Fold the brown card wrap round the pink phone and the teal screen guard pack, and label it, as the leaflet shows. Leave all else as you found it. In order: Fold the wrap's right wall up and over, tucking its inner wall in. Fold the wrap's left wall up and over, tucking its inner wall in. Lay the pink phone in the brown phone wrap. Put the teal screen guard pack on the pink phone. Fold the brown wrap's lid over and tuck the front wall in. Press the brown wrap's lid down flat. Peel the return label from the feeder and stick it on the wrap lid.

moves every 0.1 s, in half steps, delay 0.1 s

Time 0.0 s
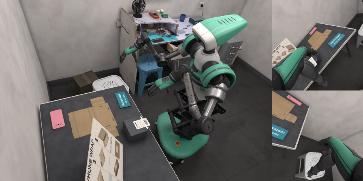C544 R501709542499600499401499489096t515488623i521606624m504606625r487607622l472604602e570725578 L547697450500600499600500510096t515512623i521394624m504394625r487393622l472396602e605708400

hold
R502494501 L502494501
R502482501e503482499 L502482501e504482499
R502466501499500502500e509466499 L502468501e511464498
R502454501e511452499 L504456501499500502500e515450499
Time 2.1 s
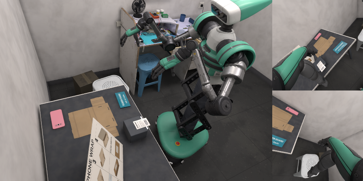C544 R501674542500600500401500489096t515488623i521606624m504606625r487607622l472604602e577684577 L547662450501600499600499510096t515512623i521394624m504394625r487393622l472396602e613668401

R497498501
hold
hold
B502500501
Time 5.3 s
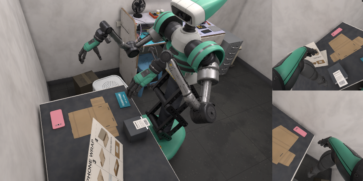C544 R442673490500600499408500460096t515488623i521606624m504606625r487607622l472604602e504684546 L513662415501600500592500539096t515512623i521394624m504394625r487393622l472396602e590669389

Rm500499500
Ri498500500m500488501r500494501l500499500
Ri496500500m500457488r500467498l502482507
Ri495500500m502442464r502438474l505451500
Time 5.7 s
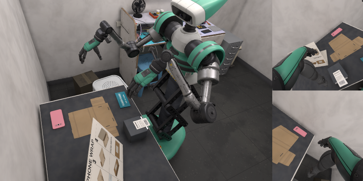C544 R442673490500600499408500460095t515488623i519606624m504590625r487596623l472600604e504684546 L513662415501600500592500539096t515512623i521394624m504394625r487393622l472396602e590669389

Rm502455454r502444453l507437475
Ri498500500m502480465r503468451l505456455
Rl503483458
Rm500498493r500499491l500499479
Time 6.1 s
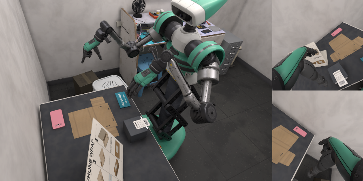C544 R442673490500600499408499460072t515488623i516605624m506544579r490539572l478538567e504684546 L513662415501600500592500539096t515512623i521394624m504394625r487393622l472396602e590669389

Rm500499495r501500498l501500496
Rr501500498l501500498 Lt503498501i500498499
Lt530479502i501490496m500493499r500498499
Rr500500498 Lt555449491i503474485m500482496r499488496l498497498
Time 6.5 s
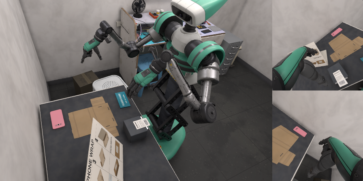C544 R442673490500600499408500460072t515488623i516605624m506543574r491539568l479538561e504684546 L513662415501600500592500539096t523508625i521393624m504392625r487393621l472396602e590669389

Lt556422471i505467477m500468489r497480491l494491493
Rr500501499l500501499 Lt522411454i505472477m500463480r496468480l490485487
Lt490431460m500476485r496476482l490482483
Rr500501499 Lm500489491l493488488
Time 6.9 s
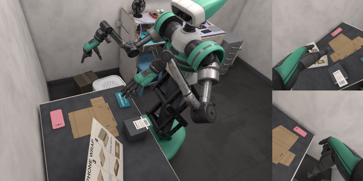C544 R442673490500600499408500460072t515488623i516605624m506543574r491540567l479539559e504684546 L513662415501600500592500539041t574412583i526361603m504353608r484362604l463383593e590669389

Lt487488494i500498498m500496496r499499499l498497497
Lt494503504i494517514m500515511r500509508l499500500
Lt493518511i491552527m500563519r502540520l502519514
Lt484532511i491579523m501598491r505584504l508556514
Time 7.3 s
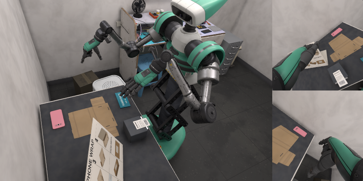C544 R442673490500600499408500460072t515488623i516605624m506543574r491540567l479539559e504684546 L513662415501600500592500539016t558405583i521378616m504372620r483372611l461382591e590669389

Lt472542503i496570510m502585456r507589462l515578486
Lt470539496i500541499m502543451r505557448l514561460
Lt479526493r503517460l511526459
Lt489512496i500503499
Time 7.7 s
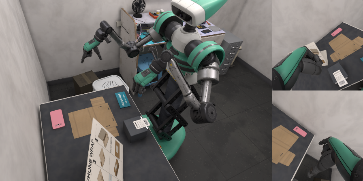C544 R442673490500600499408500460072t515488623i516605624m506543574r491540567l479539559e504684546 L513662415501600500592500539000t527451585i517446626m506456576r490459571l477461566e590669389

Lt495503496i500504499r500501495l501500494
R503518497500514500500t500505501i500496501e504506508 L490520505500506500500t498502498i500504499r500500498l500500498e512496496
R511558491499540497500t500510501i500490501e514520513 L465564515500518500500i500503499e527504497
R519588488498560493500t500511501i500489501e524528510 L448600522502526501500t499501499e523522506
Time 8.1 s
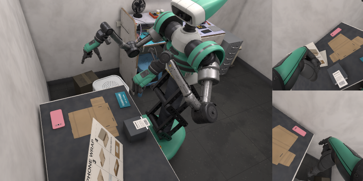C544 R443679489501600499404500473064t515493624i516600625m506543574r491540567l479539559e505686547 L510668417501600499594500533000t522455581i517451625m506456575r490460566l478461560e592669388

R522598486498568493500t500511500i499487497e522526503 L443612523502530501500
R520598486498570495500t500511495i499487489e517518500 L441612524501532503500e502550526
R520600486498570495500t500512488i501486483e513512492 L441612524501530503500e495552532
R522598486498570493500t500512483i501491486e507504486 L441612524501530503500
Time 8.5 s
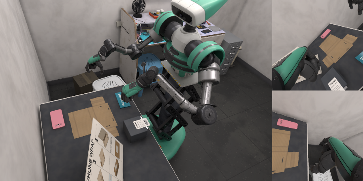C544 R447700486504600495403505524039t515508620i515581615m506543574r491540567l479539559e510691547 L497692422501600500599499511000t521456580i517452625m506456575r490460566l478461560e593678393

R522598486498570493500t500506489i501497492e508502475 L441612524499530502500
R519598488498570495500t500505493i500499498e518508460 L441612524499530502500
R520598486498570495500t500504499i500496499r499500499e529510447 L441612524501530503500
R522598486498568493500t500501498i500499500e530506438 L442614522501530503500
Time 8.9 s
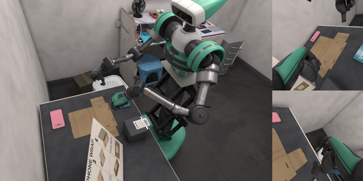C544 R452722483506599491428511569029t516517608i516577607m506543574r490540566l479539559e513692539 L484716427501600500599499489000t521456580i517452625m506456575r490460566l478461560e588685400

R522596486498568493500t500503499i500497499e525498439 L442614522501530504500
R518580489499556496500t501499499i500502501e514492454 L451592519501524504500
R510540495498530499500e503492478 L475546512499512502500
Rt500499500i500502501e499496496 L494510504499504502500
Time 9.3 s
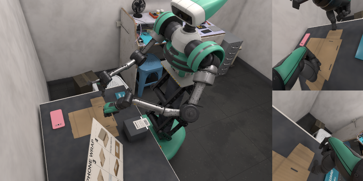C544 R455738480505599487460514591028t516517607i516577608m506543574r490540566l479539559e517691529 L475735431501600500596499472000t521456580i517452625m506456575r490460566l478461560e580689406

R502498501500500500500
L502500501
R500498500
hold
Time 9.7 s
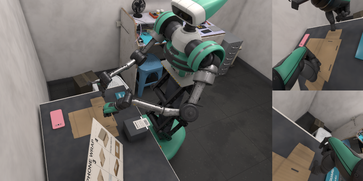C544 R455738480505599487460514591028t516517607i516577608m506543574r490540566l479539559e517691529 L475734431500600500596500472000t521456580i517452625m506456575r490460566l478461560e581689406

hold
hold
L500498500
hold
L498500499
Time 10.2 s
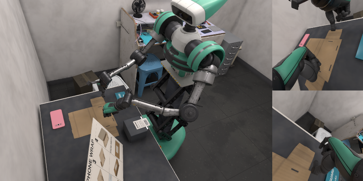C544 R455738480505599487460514591028t516517607i516577608m506543574r490540566l479539559e517691529 L475734431500600500596500472000t521456580i517452625m506456575r490460566l478461560e581689406

hold
R500502500 L500502500
R498518499 L497514501
R494538500e491496501 L494532500
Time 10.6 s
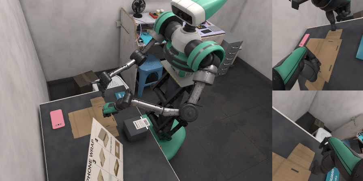C544 R455739480505599487460514591028t516517607i516577608m506543574r490540566l479539559e517691529 L474736431500600500596500472000t521456580i517452625m506456575r490460566l478461560e580689407

R492544499e489494502 L491538501
R493540502e491492501 L491538501
R496530499e494492500 L493532502
R497522501e496494501 L498526499
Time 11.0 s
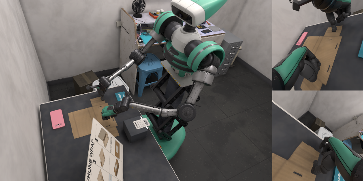C544 R453748480505599488460514591028t516517607i516577608m506543574r490540566l479539559e515689529 L472744431500600500596500472000t521456580i517452625m506456575r490460566l478461560e579691410

R500512500 L500520500
R500502500 L498514499
R500500500 L497508501
hold
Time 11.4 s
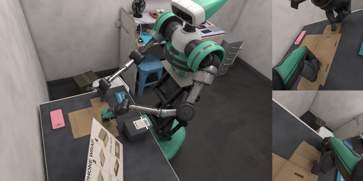C544 R453750480505599487460514591028t516517607i516577608m506543574r490540566l479539559e514689529 L472747431500600500596500472000t521456580i517452624m506456575r490460566l478461560e578692411

Li500501500
hold
hold
Li500499500
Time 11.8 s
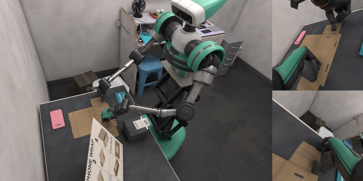C544 R453750480505599487460514591028t516517607i516577608m506543574r490540566l479539559e514689529 L472747431500600500596500472000t521456580i517454624m506456575r490460566l478461560e578692411

hold
L503498499
Li500498501
Li500498501
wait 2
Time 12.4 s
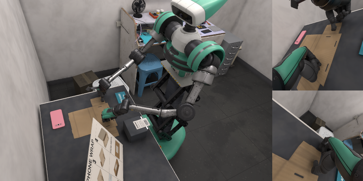C544 R453750480505599487460514591028t516517607i516577608m506543574r490540566l479539559e514689529 L472747431500600500596500472000t521456580i518452625m506456575r490460566l478461560e579692410

R500502500 L499504502
R500506500 L500506500
hold
Li499499500
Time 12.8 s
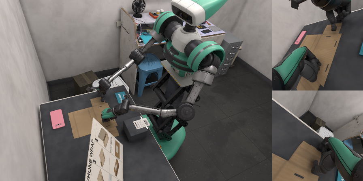C544 R453750480505599487460514591028t516517607i516577607m506543574r490540566l479539559e514689529 L472747431499600500596501472000t521456580i518453624m506456575r490460566l478461560e578692411

hold
hold
R500506500 Li499498501
R500510500i499501501
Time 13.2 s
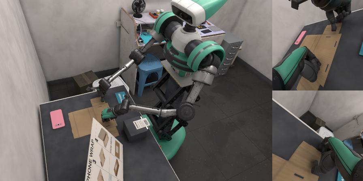C544 R453750480505599488460513591028t516517607i516576607m506543574r490540566l479539559e514689529 L472747431499600500596501472000t521456580i517452624m506456575r490460566l478461560e578692411

hold
Li500499500
L500506500i499500500
Ri499502502 Li500501500
hold
R503504497 L503510499i500499500
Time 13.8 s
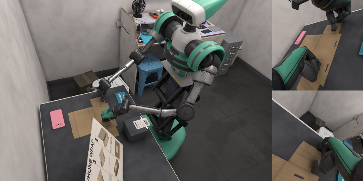C544 R453751480505599488460513591028t516517607i516576606m506543574r490540566l479539559e514689529 L472747431499600500596501472000t521456580i517453624m506456575r490460566l478461560e578692411

R503500497499498497500i499502503 L502512501
R506502494 L503512499499502497500i500499500
R508502488i499501502e496496499 L504512499i499500500
R510504484e495494496 Li499498501
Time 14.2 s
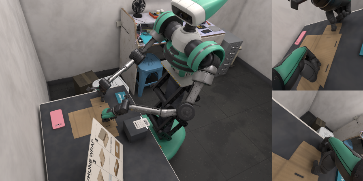C544 R454750479505599488460513590029t516517607i516578608m506543574r490540566l479539559e514688528 L472747431499600500596501471000t521456580i517453624m506456575r490460566l478461560e578692411

R507506486e496494494 L504512499501500498500
R506506489e499496496 Li499500500
R505504493i500497500 Li499497500
R504498495
